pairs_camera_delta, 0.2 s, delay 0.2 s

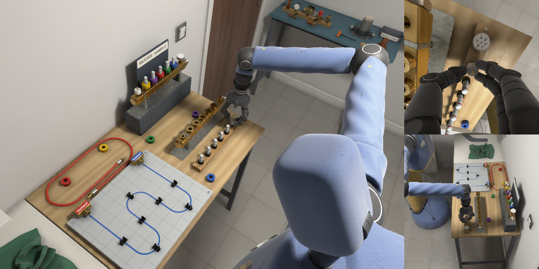R 151 -73 1479, -9 66 75, 95 28 -14, 15, tips 0 -20 176, 15 18 178, -15 17 178. Camera 1118, 9 -66 -75

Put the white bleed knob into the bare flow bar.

position x=-45 y=-10 z=-58 rotation rx=+2.2 ry=-17.7 rz=-20.2 grip=-15 thumb thumb_x=+0 thumb_y=+23 thumb_z=-10 index index_x=+0 index_y=-19 index_z=-8 middle middle_x=+0 middle_y=-18 middle_z=-7
